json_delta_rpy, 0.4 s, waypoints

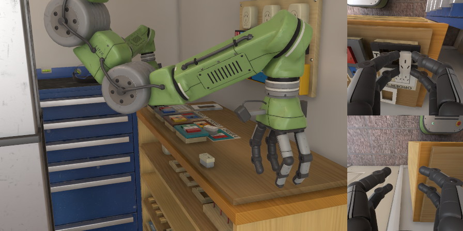R 367 -394 98, 0 0 -100, -3 100 0, 50, tips 18 -33 146, 18 33 147, -18 34 146, -18 -34 147. L 369 532 65, 11 -14 -98, 0 99 -14, 18, tips 18 17 146, 18 -16 146, -18 -17 146, -18 17 146. Base. Camera -21 -991 391, 28 93 -25, 95 -30 -2

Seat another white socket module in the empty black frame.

{"right": {"position": {"x": 0.0, "y": -0.4, "z": -0.2}, "thumb": {"thumb_x": -0.1, "thumb_y": -0.3, "thumb_z": 0.6}, "index": {"index_x": 0.0, "index_y": -0.3, "index_z": 0.0}, "middle": {"middle_x": 0.0, "middle_y": 0.3, "middle_z": 0.0}, "ring": {"ring_x": 0.0, "ring_y": 0.1, "ring_z": -0.1}}, "left": {"position": {"x": 2.5, "y": -3.8, "z": -2.9}, "rotation": {"roll": 8.5, "pitch": 6.7, "yaw": 0.5}, "grip": 0.02, "thumb": {"thumb_x": 0.0, "thumb_y": -8.4, "thumb_z": -2.8}, "index": {"index_x": 0.0, "index_y": 12.8, "index_z": -4.7}, "middle": {"middle_x": 0.0, "middle_y": 11.6, "middle_z": -4.4}, "ring": {"ring_x": 0.0, "ring_y": -11.1, "ring_z": -4.3}}}
